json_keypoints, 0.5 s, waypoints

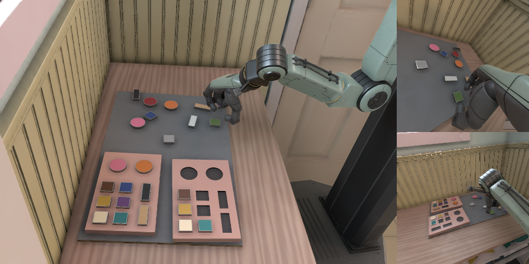R 490 -71 58, -3 2 -100, 46 -89 -3, 24, tips 23 26 129, 22 86 130, 8 52 89, -13 49 79. Camera 782 713 706, -21 -73 -65, -98 20 9
{"arm": {"points": [493.4, -73.5, 177.8, 480.1, -51.6, 58.5, 500.4, -90.4, 57.2], "thumb": [22.7, 26.3, 128.7], "index": [22.3, 86.0, 130.2], "middle": [8.0, 52.4, 89.3], "ring": [-13.2, 48.6, 79.4]}}

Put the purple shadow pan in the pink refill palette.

{"arm": {"points": [460.3, -184.2, 158.7, 455.9, -163.6, 38.6, 463.9, -206.8, 38.9], "thumb": [22.7, 26.2, 128.7], "index": [22.3, 85.8, 130.1], "middle": [8.0, 52.4, 88.7], "ring": [-13.2, 48.6, 79.5]}}
